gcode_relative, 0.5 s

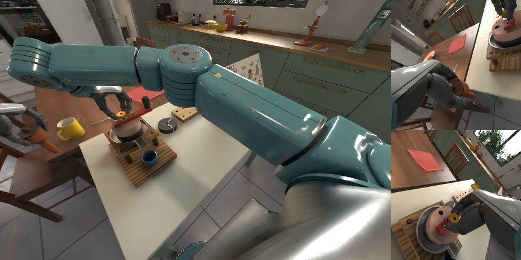R 615 -43 206, -1 0 -100, 49 -87 0, 25, tips 16 28 125, 22 67 125, 4 69 125. L 681 198 193, 0 0 -100, -82 57 0, 46, tips 15 -14 125, 21 -74 125, 4 -75 125. Base. Camera 164 -47 492, 57 -41 -71, -59 -81 0

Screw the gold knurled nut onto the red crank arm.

T1 G91 G1 X-2.6 Y1.8 Z-0.6 A0.4 B-0.1 C57.6 S31.1
T1 M100 (thumb) 0.5 -1.6 0.4
T1 M100 (index) 0.3 2.3 0.3
T1 M100 (middle) 0.2 0.6 0.1
T2 G91 G1 X0.0 Y0.0 Z0.0 A0.0 B0.0 C0.0 S30.9
